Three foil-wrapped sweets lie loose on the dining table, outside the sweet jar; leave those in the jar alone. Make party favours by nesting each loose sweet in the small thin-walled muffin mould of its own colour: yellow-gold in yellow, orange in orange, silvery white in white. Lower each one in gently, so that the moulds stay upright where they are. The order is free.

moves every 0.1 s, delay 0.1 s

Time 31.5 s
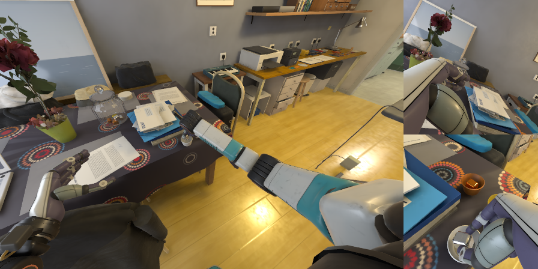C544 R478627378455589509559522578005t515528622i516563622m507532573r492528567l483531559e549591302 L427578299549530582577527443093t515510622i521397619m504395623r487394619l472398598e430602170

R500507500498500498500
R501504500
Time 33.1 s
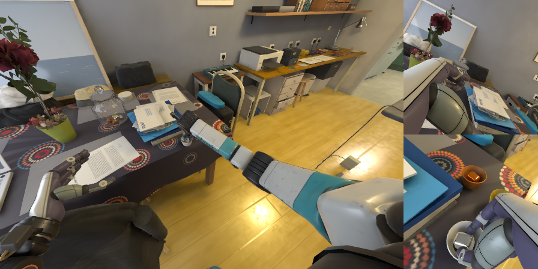C544 R478631379459591505560523577010t514524622i515566623m507532573r492529567l483531559e546590302 L427578299550530581577527443093t515510622i521397619m504395623r487394619l472399598e430602170

Rt501502500m500502507r499502505l500499506
Rm500501505r499501505
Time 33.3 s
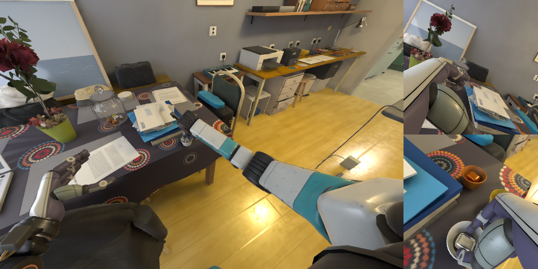C544 R478631379459591505560523577012t515523622i515567623m507533574r492528568l483531559e546590302 L427578299550530581577527443093t515510622i521397619m504395623r487394619l472399598e430602170

Rt500502500m500501503l500500504
Rm500501503r500501503l500501503
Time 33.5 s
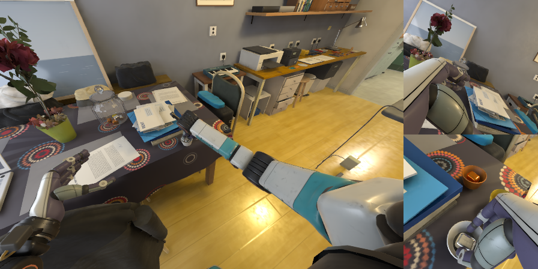C544 R478631379459591505560523577012t515525622i515568623m507534579r492530572l483530563e546590302 L427578299550530581577527443093t515510622i521397619m504395623r487394619l472399598e430602170

Rr500501503
R500498500m499501503r500501503l500501502
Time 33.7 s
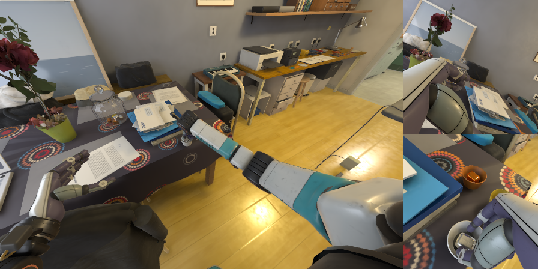C544 R478631379459591505560523577011t515526622i515569623m507534581r491530574l482531565e546590302 L427578299550530581577527443093t515510622i521397619m504395623r487394619l472398598e430602170

R501493499m499501503l500501502
R501487498l500501504e505496504
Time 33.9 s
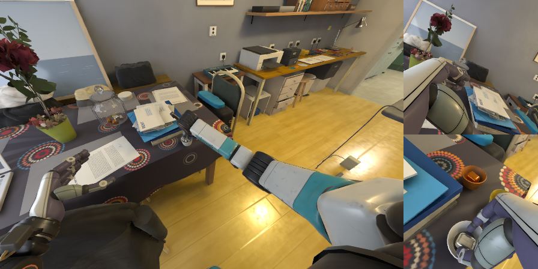C544 R478630379459591505560523577011t515526622i515569623m506535582r491531576l482531566e546590302 L427578299550530581577527443093t515510622i521397619m504395623r487394619l472399598e430601170

R504480496501499501500m500501503r500500501
R507474493502498502500
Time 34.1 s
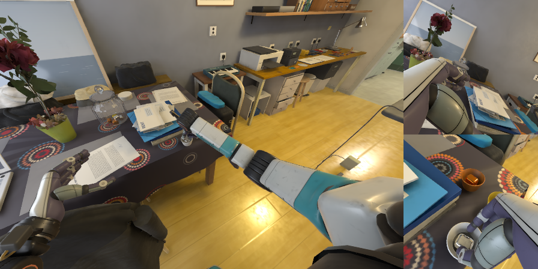C544 R479627378458591506560522577012t515526622i515569623m506535584r491531577l482532568e547590303 L427578299550530581577527443093t515510622i521397619m504395623r487394619l472398598e430601170

R511472488505495505500m500501502r500500501l500501502
R514472485508493507500
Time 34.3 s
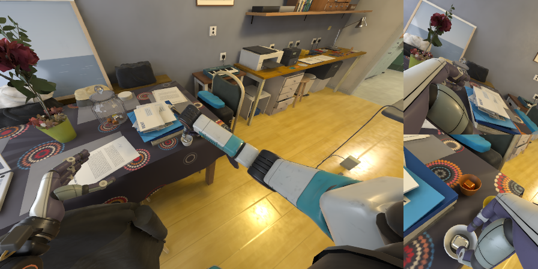C544 R480621376456590507557522579012t515526622i515569623m506536585r491531578l482532569e550589303 L427578299550530581577527443093t515510622i521397619m504395623r487394619l472399598e430601170

R517475482510491509500m500500501
R519477481510490510500m500500501
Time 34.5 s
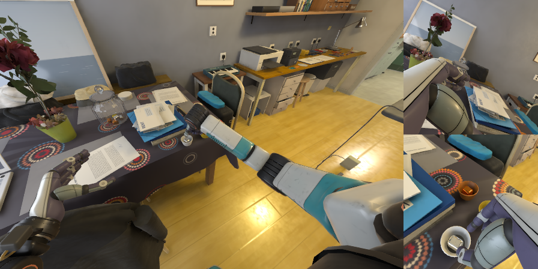C544 R483615373451586510551519584012t515526622i515569623m506536586r491531578l482532570e557591301 L427578299550530581577527443093t515510622i521397619m504395623r487394619l472399598e429601170

R520478480511490511500
R519479480511490511500e549496477
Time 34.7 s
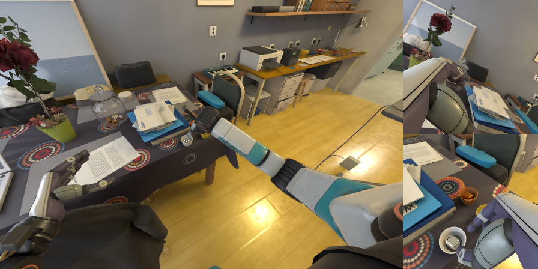C544 R487610369443581513543516589012t515526622i515569623m506536587r491531579l482532570e567592297 L427578299550530581577527443093t515510622i521397619m504395623r487394619l472399598e429601170

R517481482511490511500
R514483485510490510500
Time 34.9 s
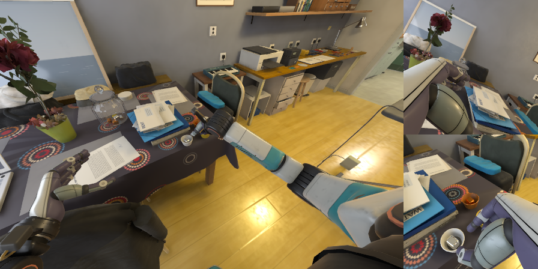C544 R491605365436575515535511593012t515526622i515569623m506536587r491531579l482532570e577591292 L427578299550530581577528443093t515510622i521397619m504395623r487394619l472398598e429602170

R510487489508493507500
R506491493505495505500
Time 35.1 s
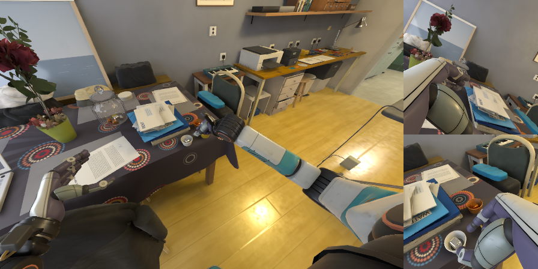C544 R494602362430569516528507596012t515526622i515569623m506536587r491531579l482532570e586589287 L427578299550530581577528443093t515510622i521397619m504395623r487394619l472398598e429601170

R503495497
hold
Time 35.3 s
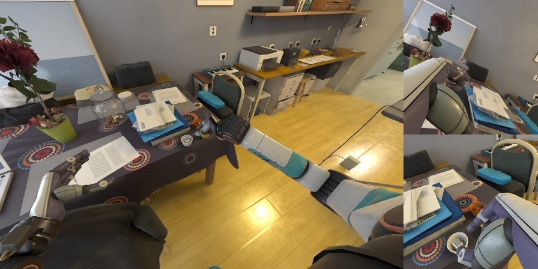C544 R495600360427567516525505597012t515526622i515569623m506536587r491531579l482532570e590588285 L427578299550530581577527443093t515510622i521397619m504395623r487394619l472398598e430601170

hold
hold
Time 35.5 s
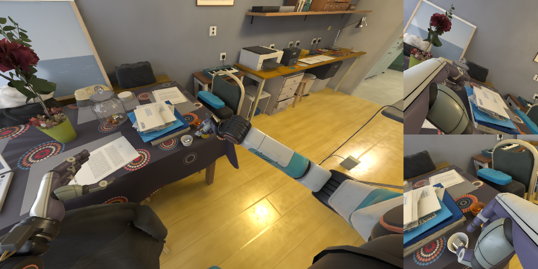C544 R495600360427567516525505597012t515526622i515569623m506536587r491531579l482532570e590588284 L427578299550530581577527443093t515510622i521397619m504395623r487394619l472399598e430601170

hold
hold
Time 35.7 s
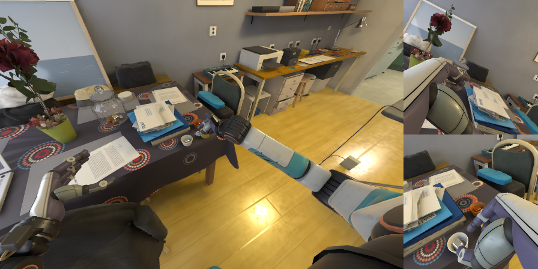C544 R495600360427567516525505597012t515526622i515569623m506536587r491531579l482532570e590588284 L427578299550530581577527443093t515510622i521397619m504395623r487394619l472399598e430601170

hold
hold
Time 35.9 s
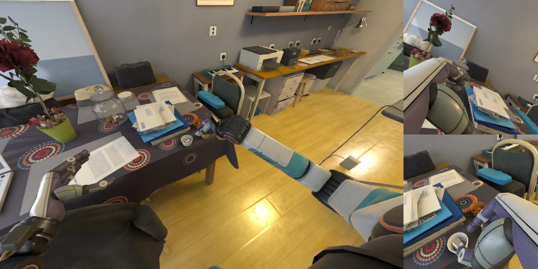C544 R495600360427567516525505597012t515526622i515569623m506536587r491531579l482532570e590588284 L427578299550530581577527443093t515510622i521397619m504395623r487394619l472399598e430601170

hold
hold
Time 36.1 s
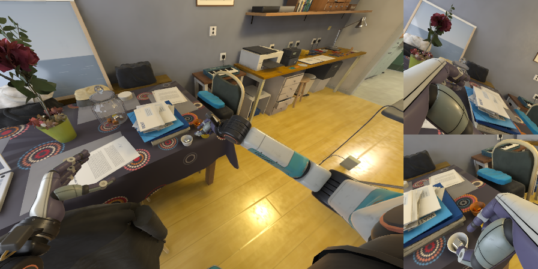C544 R495600360427567516525505597012t515526622i515569623m506536587r491531579l482532570e590588284 L427578299550530581577527443093t515510622i521397619m504395623r487394619l472399598e430601170

done
